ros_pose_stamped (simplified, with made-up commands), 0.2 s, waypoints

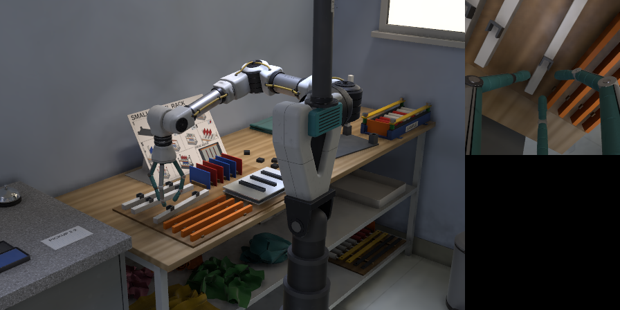R 538 60 79, -1 0 -100, -100 -7 1, 45, tips 0 -29 199, 25 15 199, -25 14 199. Base. Camera -827 1324 945, 60 -71 -36, -76 -64 0
pose: {position: {x: 0.5381, y: 0.0599, z: 0.0789}, orientation: {x: 0.731, y: -0.682, z: -0.001, w: 0.003}}
gripper: {position: 0.0449}
thumb: {thumb_x: 0.0000, thumb_y: -0.0291, thumb_z: 0.1994}
index: {index_x: 0.0248, index_y: 0.0145, index_z: 0.1993}
middle: {middle_x: -0.0249, middle_y: 0.0144, middle_z: 0.1992}
base: {forward: 0.0000, left: 0.0000, turn_left: 0.000}

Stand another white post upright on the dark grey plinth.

pose: {position: {x: 0.5355, y: 0.0913, z: 0.0547}, orientation: {x: 0.737, y: -0.675, z: -0.002, w: 0.001}}
thumb: {thumb_x: 0.0000, thumb_y: -0.0289, thumb_z: 0.1994}
index: {index_x: 0.0247, index_y: 0.0146, index_z: 0.1992}
middle: {middle_x: -0.0249, middle_y: 0.0147, middle_z: 0.1991}
base: {forward: 0.0000, left: -0.0001, turn_left: 0.000}
